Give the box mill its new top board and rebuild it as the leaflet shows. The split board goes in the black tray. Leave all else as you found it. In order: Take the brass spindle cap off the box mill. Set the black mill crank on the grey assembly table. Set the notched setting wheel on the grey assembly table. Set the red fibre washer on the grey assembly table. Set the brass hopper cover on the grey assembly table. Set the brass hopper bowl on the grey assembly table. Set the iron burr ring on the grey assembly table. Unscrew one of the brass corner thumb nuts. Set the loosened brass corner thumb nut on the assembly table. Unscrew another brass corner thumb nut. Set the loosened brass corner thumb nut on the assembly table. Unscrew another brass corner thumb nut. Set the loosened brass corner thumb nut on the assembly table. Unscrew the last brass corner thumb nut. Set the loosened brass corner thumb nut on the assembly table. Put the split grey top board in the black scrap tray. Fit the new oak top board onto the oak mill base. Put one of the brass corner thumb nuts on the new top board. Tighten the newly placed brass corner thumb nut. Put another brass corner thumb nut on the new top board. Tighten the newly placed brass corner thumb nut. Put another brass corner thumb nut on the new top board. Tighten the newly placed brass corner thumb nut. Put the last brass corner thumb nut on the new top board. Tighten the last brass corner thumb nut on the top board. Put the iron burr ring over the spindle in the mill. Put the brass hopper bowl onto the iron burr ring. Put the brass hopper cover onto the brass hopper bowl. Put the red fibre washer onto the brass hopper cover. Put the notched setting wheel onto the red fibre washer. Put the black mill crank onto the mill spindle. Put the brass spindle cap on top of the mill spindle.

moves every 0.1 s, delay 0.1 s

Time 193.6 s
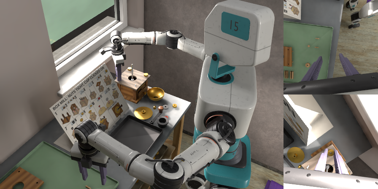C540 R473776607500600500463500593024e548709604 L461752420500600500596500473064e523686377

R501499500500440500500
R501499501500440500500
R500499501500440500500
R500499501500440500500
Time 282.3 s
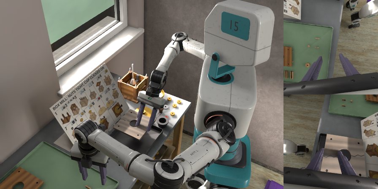C540 R507784514474587458415500553051e557717611 L461752420500600500596500473064e523686376

hold
hold
R500516501
R500533501
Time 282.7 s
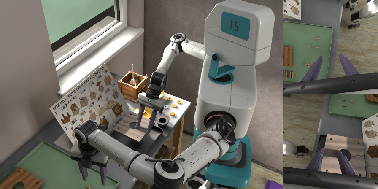C540 R507785513473586457415500553051e556718610 L461752420500600500596500473064e523686376

R500537501
R499532500e500513496
R500524500
R500515501
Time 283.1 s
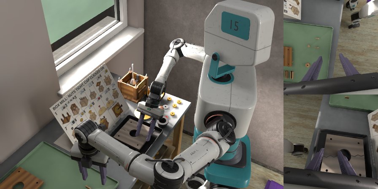C540 R507801513474587457415500553051e556725608 L461752420500600500596500473064e523686376

R500507501
R500502500
hold
hold
R500501500500499499510
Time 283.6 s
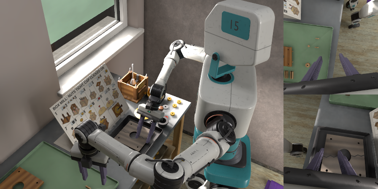C540 R507804513473586458415499553051e556727608 L461752420500600500596500473064e523686376

hold
hold
R501501500
hold
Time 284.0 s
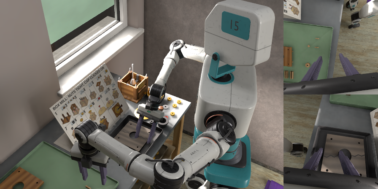C540 R507804514474587457415500552061e556727608 L461752420500600500596500473064e523686376

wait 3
R501495503 L498497500500484506500
R503489505 L497495499500467512500
R504486506 L497496499502457516500
R505486507501501499500 L496499499505453518500
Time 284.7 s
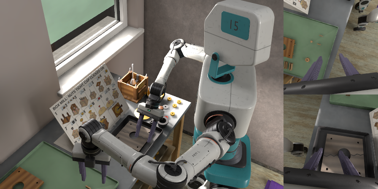C540 R507801515474587457415500552061e557725609 L461751419492600499600508496064e526686374

R508480510504503496500 L496503499508451519500
R513474514508506492500 L497505498512450520500e518513485
R518469519511508490500 L498508498516451521500e519515485
R522468523512509489500 L498509499519454522500e517520487
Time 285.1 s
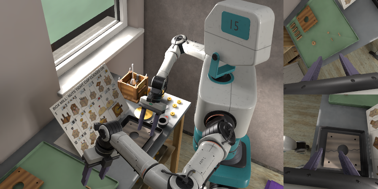C540 R511793519477590464417502556061e558719611 L459752419466594494571530564064e533691367

R525468526513509488500 L498510499521456522500e515521489
R525468526513509488500 L498510498523458521500
R525468526513509489500 L499508498521466518500
R524470525513509490500 L499505499517477514500
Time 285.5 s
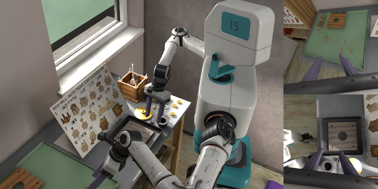C540 R521779530489598483426503567061e556708611 L458756418442581490507517598064e540699362

R520476520511507492500e497476497 L500502499510488508500
R514483514508505495500e498482497 L500501499
R507491507504503497500 L499500500500499500500
R502497502
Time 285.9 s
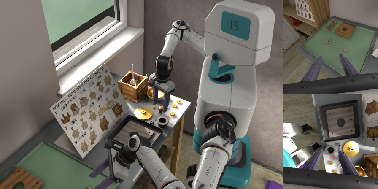C540 R530768538499600499434500575061e555698610 L458757418434574489484499599064e542702361

hold
L500500500
B500500499
B500500494
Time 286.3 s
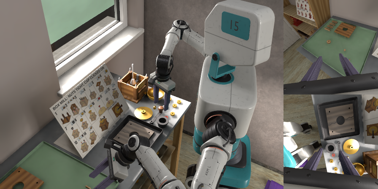C540 R530767539500600500435500576061e555698610 L458757418434574489483500599064e542702361

B500500483
B499500470
R501500501 L500500501 B499500458
R501500501 B498500448
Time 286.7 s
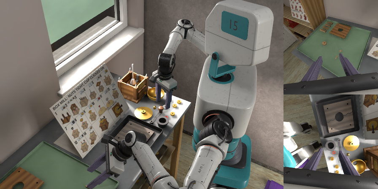C540 R533767542500600500439500579061e561698612 L455758425433574492488500599064e536702364

L500500501 B498500440
L500500501 B498500433
B498500428
B498500424
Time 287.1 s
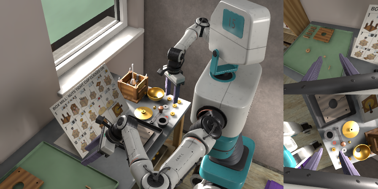C540 R546767554500600500456500590061e585698617 L446758456433574506509500600064e515701378

L500499501 B498500423
R501500500 B498501424
L500500500 B498501427
R500500500 B498500432
